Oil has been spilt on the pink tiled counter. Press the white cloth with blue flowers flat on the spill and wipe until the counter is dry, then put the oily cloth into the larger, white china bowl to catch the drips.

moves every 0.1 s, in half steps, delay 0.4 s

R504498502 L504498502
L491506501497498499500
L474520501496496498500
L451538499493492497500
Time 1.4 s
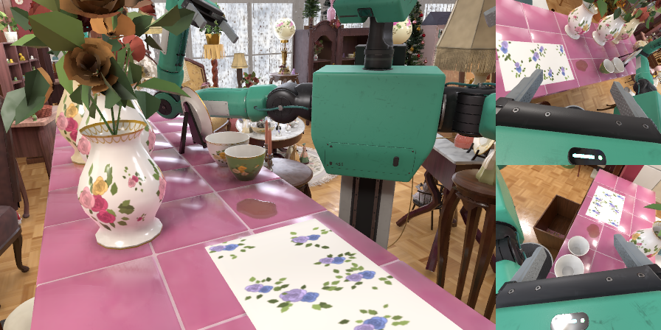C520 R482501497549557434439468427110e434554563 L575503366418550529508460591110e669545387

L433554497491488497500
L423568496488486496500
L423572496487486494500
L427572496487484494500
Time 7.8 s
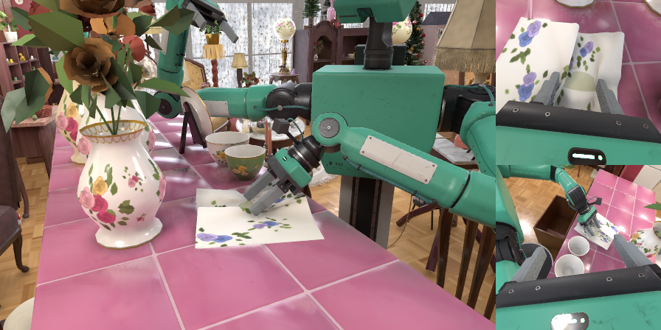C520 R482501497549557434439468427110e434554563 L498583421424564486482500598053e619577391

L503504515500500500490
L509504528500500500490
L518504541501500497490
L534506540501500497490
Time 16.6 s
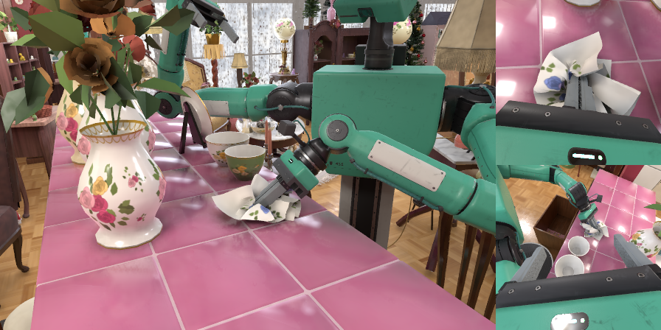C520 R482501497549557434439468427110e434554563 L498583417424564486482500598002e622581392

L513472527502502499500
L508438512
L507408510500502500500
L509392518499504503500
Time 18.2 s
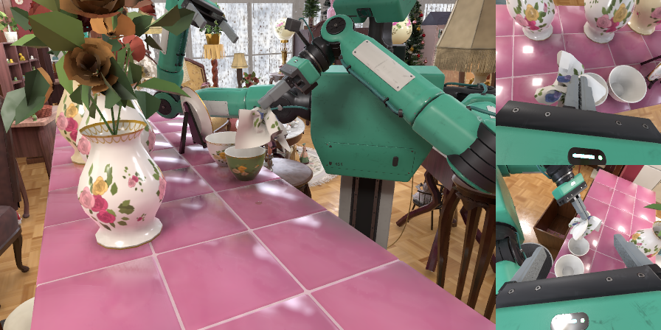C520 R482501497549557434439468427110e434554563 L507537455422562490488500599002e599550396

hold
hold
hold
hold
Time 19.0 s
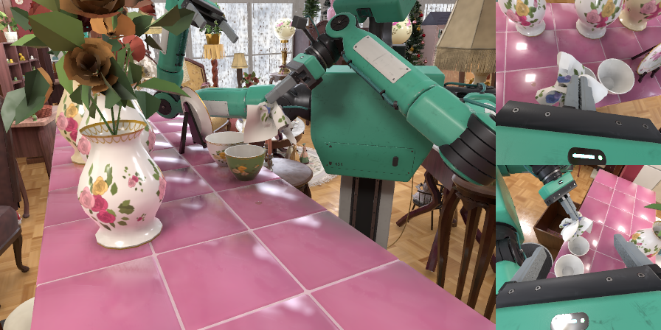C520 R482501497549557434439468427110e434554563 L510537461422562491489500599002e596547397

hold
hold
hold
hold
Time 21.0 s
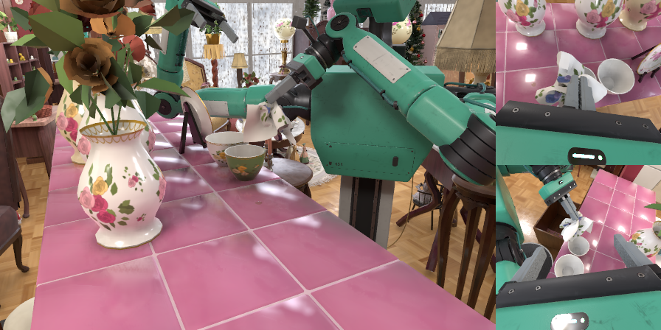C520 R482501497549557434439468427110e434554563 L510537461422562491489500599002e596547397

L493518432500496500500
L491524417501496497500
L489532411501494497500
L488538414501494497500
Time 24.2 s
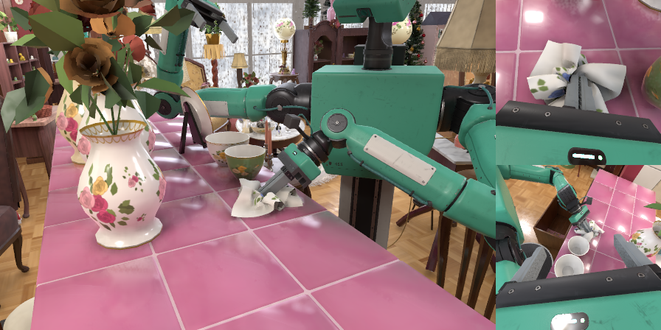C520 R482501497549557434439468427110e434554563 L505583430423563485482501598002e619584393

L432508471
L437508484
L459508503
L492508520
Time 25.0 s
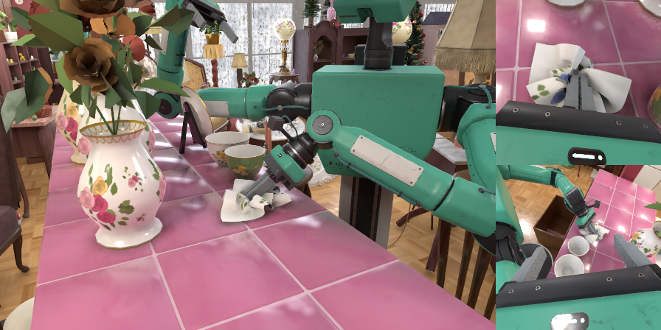C520 R482501497549557434439468427110e434554563 L496583426424564485482501598002e614582395

L535508498
L501508480
L468508466
L445508460
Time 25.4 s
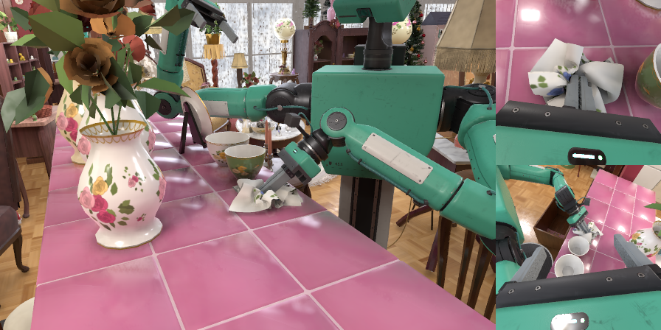C520 R482501497549557434439468427110e434554563 L506583433423563486482501598002e618584394

L436508468
L447508482
L472508497
L492508506
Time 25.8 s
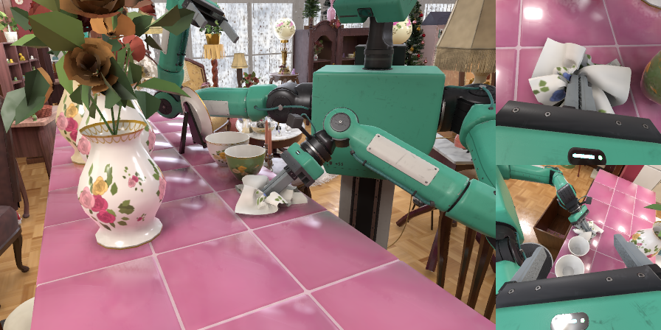C520 R482501497549557434439467427110e434554563 L504583429424564486482500598002e620584393

hold
hold
hold
hold
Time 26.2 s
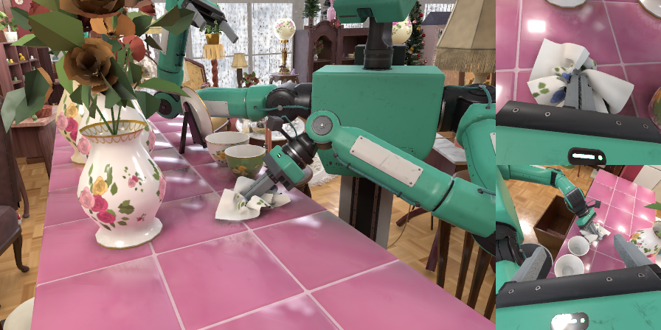C520 R482501497549557434439468427110e434554563 L495583426424564486482501598002e614583395

L514508514
L533508524
L555508528
L571508527
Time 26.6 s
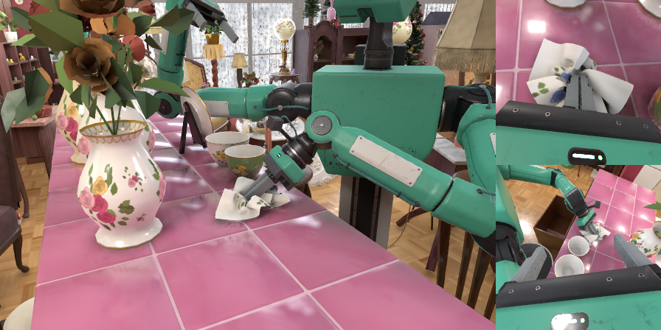C520 R482501497549557434439468427110e434554563 L495583426424563485482501598002e613583395

L567508513
L544508497
L507508478
L472508466
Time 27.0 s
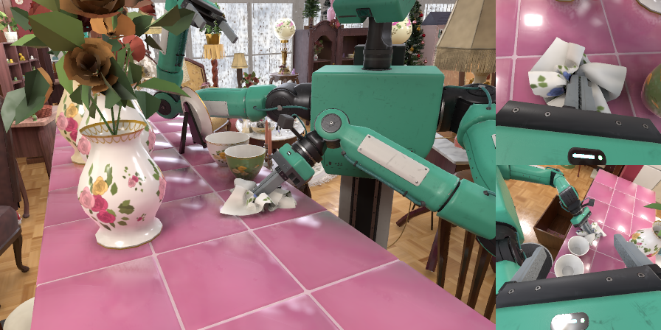C520 R482501497549557434439468427110e434554563 L502583430423563485482501598002e617584394

L446508459
L435508467
L446508483
L471508503
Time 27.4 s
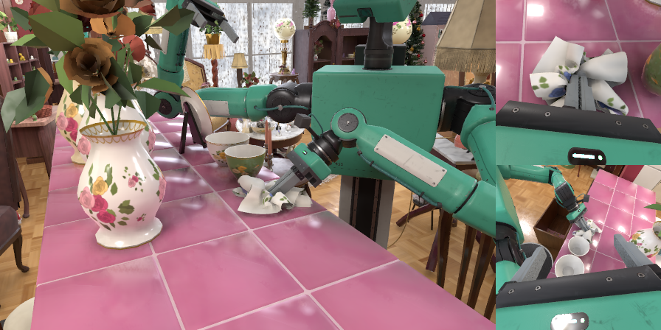C520 R482501497549557434439467427110e434554563 L508583429424563486482500598002e623585393

L507508522
L538508535
L562508535
L569504531
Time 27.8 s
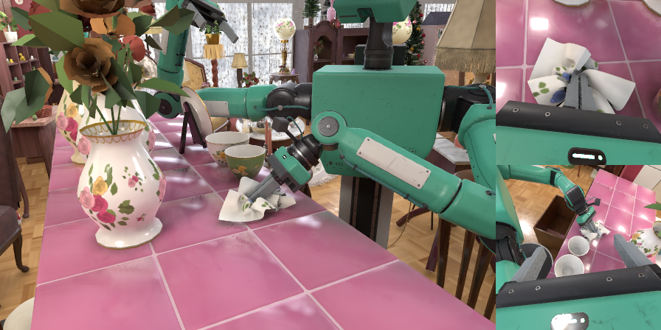C520 R482501497549557434439468427110e434554563 L497583423424564486482500598002e617583394

L548488518
L521464510502502496500
L503428508502502499500e481450489
L499406510498502501500e472432487
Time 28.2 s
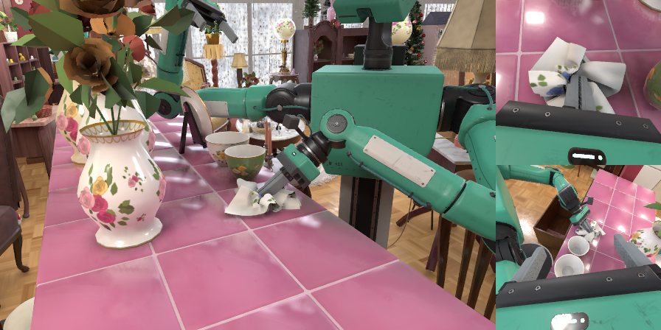C520 R482501497549557434439468427110e434554563 L505583429423563485482501598002e619585394

L501396516498502501500e467432491
L504398524499504503500e464436497
L503400534
L503406544499504503500
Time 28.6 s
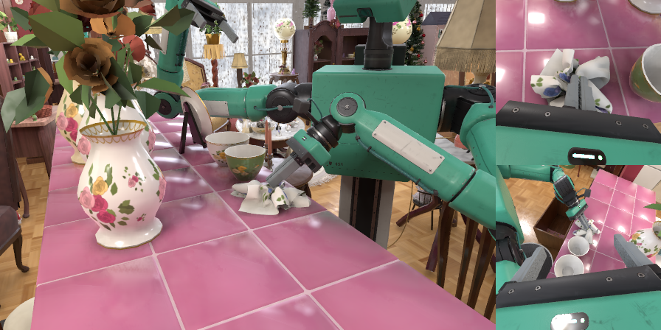C520 R482501496549557434439468427110e434554563 L509573431424564487483500599002e620580392

L503416558
L503428570499504503500
L502446578499504503500
L503462580
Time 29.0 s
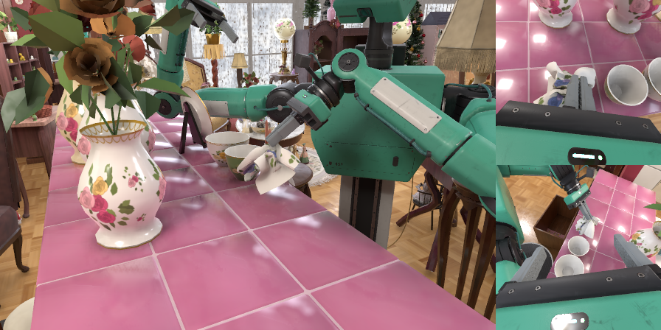C520 R482501496549557434439468427110e434554563 L509552437423563488485500599002e613566391

L503478570501502502500
L503490555501504502500
L504496531
hold
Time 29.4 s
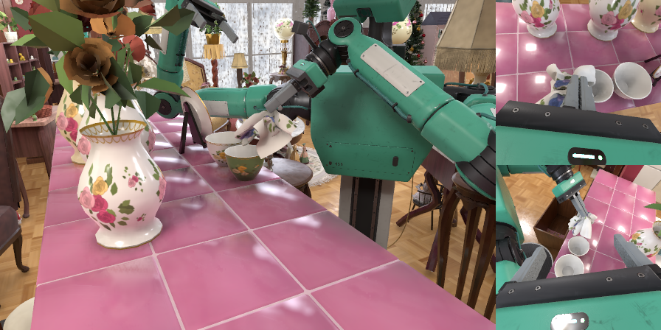C520 R482501497549557434439468427110e434554563 L509538452422562490488500599002e602553394

hold
hold
hold
hold
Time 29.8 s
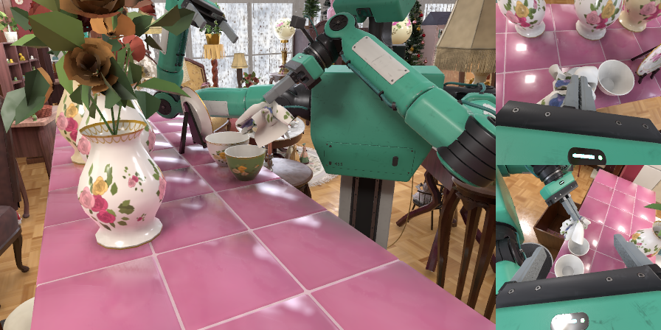C520 R482501497549557434439468427110e434554563 L509536461422562491489500599002e595548398

hold
hold
hold
hold
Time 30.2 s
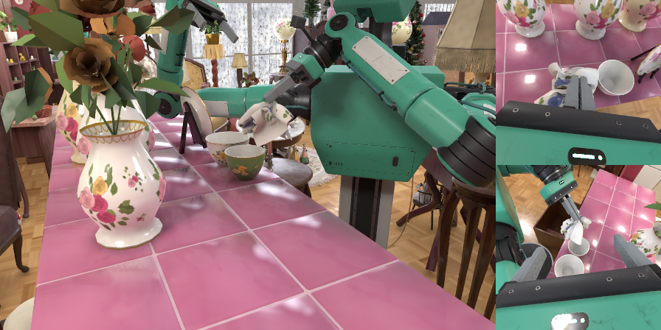C520 R482501497549557434439468427110e434554563 L509536461422562492489500599002e595548398

hold
hold
hold
hold
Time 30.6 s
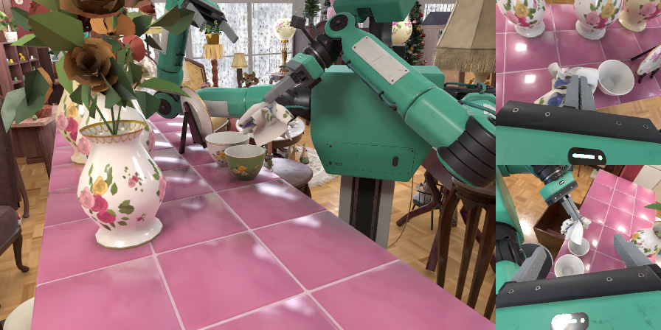C520 R482501497549557434439468427110e434554563 L509536461422562492489500599002e595548398

hold
hold
hold
hold
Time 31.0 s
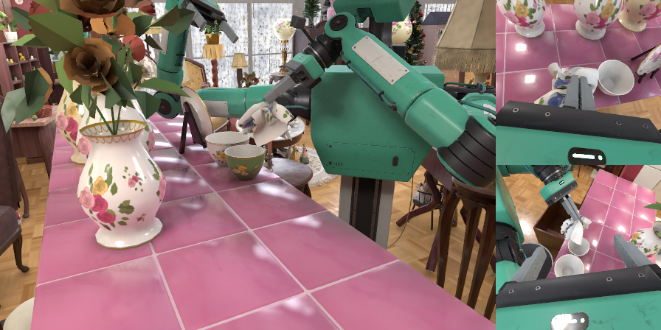C520 R482501497549557434439468427110e434554563 L509536461422562492489500599002e595548398

hold
hold
hold
hold
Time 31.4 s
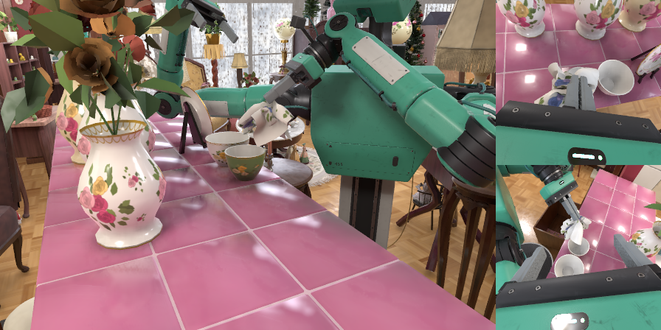C520 R482501497549557434439468427110e434554563 L509536461422562492489500599002e595548398

hold
hold
hold
hold
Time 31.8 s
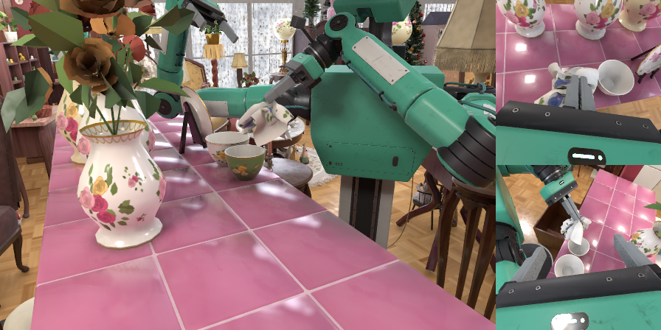C520 R482501497549557434439468427110e434554563 L509536461422562492489500599002e595548398

hold
hold
hold
hold
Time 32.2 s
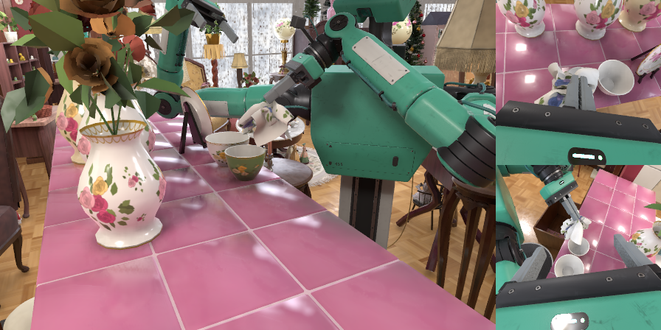C520 R482501497549557434439468427110e434554563 L509536461422562492489500599002e595548398

hold
hold
hold
hold
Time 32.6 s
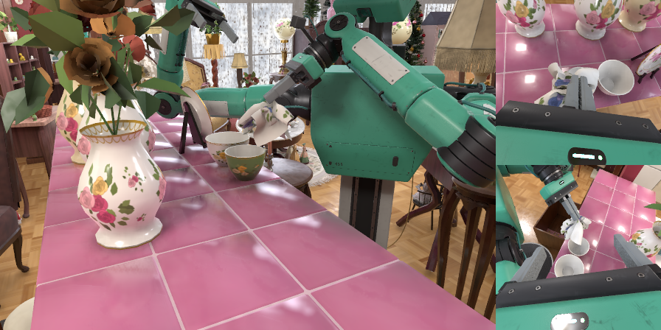C520 R482501497549557434439468427110e434554563 L509536461422562492489500599002e595548398

hold
hold
hold
hold
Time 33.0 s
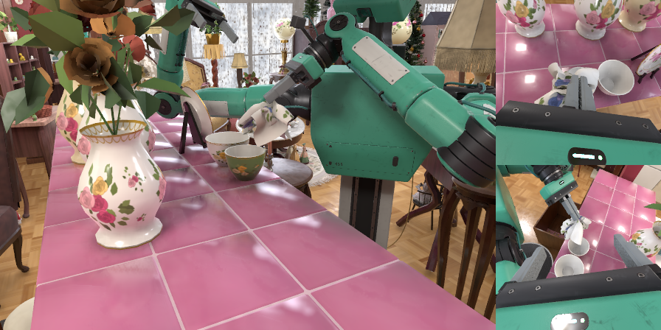C520 R482501497549557434439468427110e434554563 L509536461422562492489500599002e595548398

hold
hold
hold
hold
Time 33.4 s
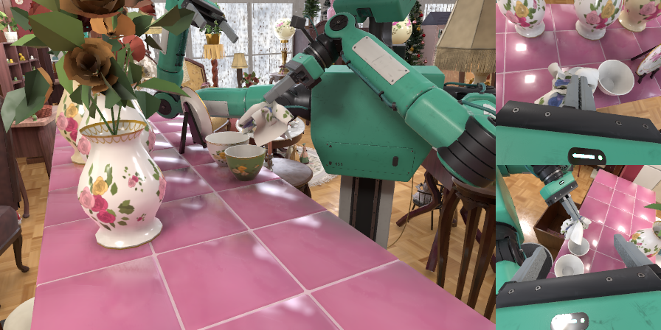C520 R482501497549557434439468427110e434554563 L509536461422562492489500599002e595548398

hold
hold
hold
hold
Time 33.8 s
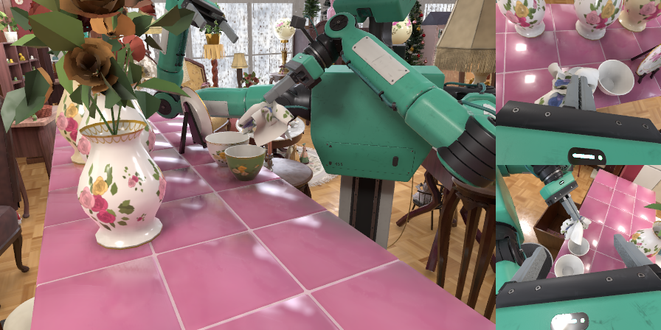C520 R482501497549557434439468427110e434554563 L509536461422562492489500599002e595548398

hold
hold
hold
hold
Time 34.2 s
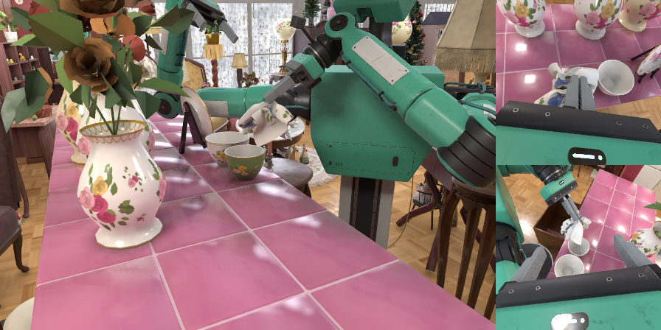C520 R482501497549557434439468427110e434554563 L509536461422562492489500599002e595548398

hold
hold
hold
hold
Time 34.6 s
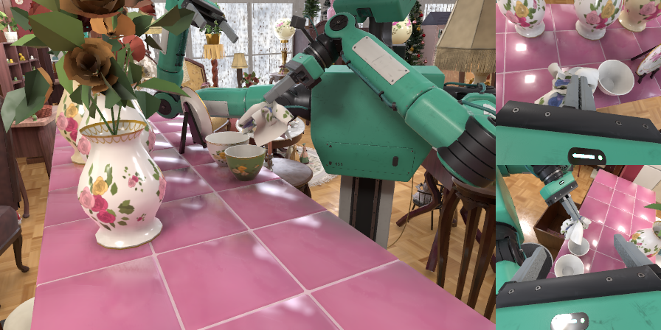C520 R482501497549557434439468427110e434554563 L509536461422562492489500599002e595548398

hold
hold
hold
hold
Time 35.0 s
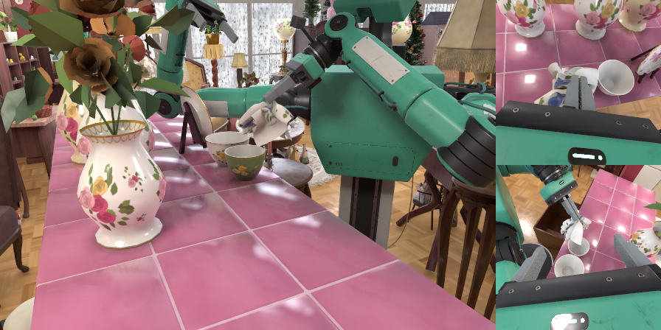C520 R482501497549557434439468427110e434554563 L509536461422562492489500599002e595548398

hold
hold
hold
hold
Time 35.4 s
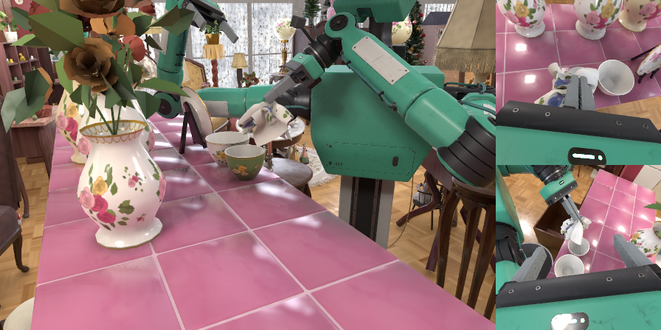C520 R482501497549557434439468427110e434554563 L509536461422562492489500599002e595548398

L502500503
L493506512500504500500
L484512523499510498500
L470520534499516498500
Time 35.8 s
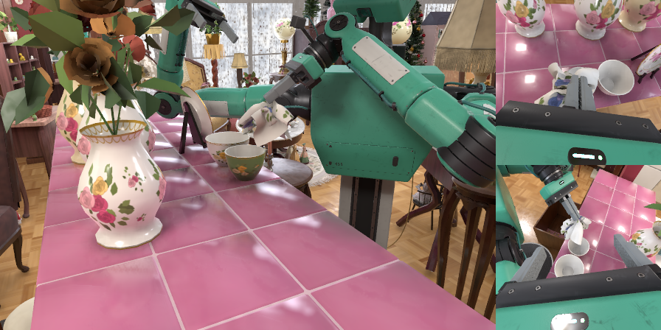C520 R482501497549557434439468427110e434554563 L509536461422562492489500599002e595548398

L461526543501520497500
L459530547499520496500
L460530548499522496500
L460530551501524497500
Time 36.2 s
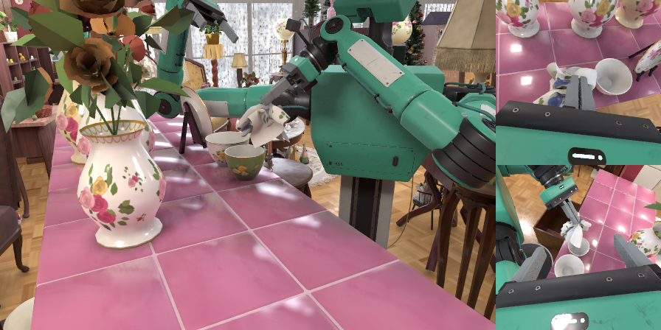C520 R482501497549557434439468427110e434554563 L506538464422562495494500600002e594549399

L461528550501524497500e473504521
L467526555499522496500e475482517
L478524560499522496500e483462514
L489520567501520497500e481460518
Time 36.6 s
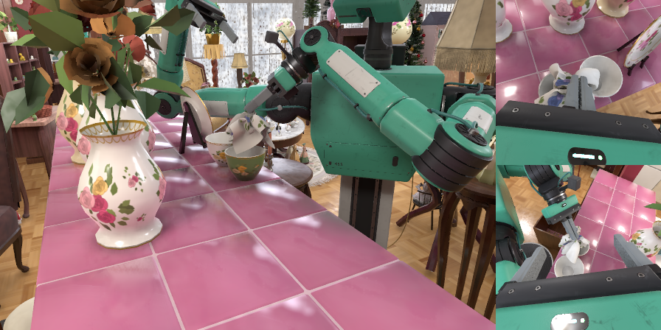C520 R482501497549557434439468427110e434554563 L497545474424565507509500600002e587553403

L493514569499520498500e482458517
L484514563499518498500e474458527
L470516552499514496500e474454529
L458524531501510497500e479466523
